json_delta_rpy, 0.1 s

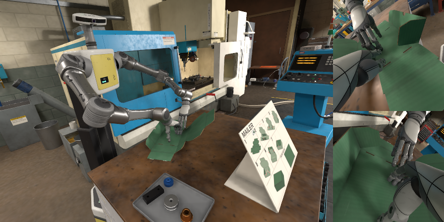R 568 -26 868, 1 0 -100, 31 95 1, 85, tips 11 2 134, 25 104 135, 6 101 135, -11 105 131. L 589 178 859, 0 0 -100, -3 100 0, 40, tips 30 -104 101, 29 -155 105, 4 -165 110, -19 -156 105. Base. Camera 867 -887 1404, -33 87 -36, 94 32 -9

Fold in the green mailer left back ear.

{"right": {"grip": 0.85}}
